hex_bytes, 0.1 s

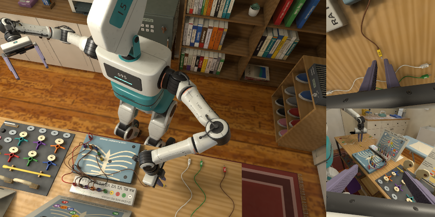R -630 793 711, 50 44 -74, -83 0 -56, 128. L 17 1067 249, 25 96 -10, 37 -1 93, 20. Base. Camera 1145, 2 84 53, 100 -2 0

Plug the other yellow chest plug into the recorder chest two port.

8008008008008008000008247F283E7E573C7BED86800800800
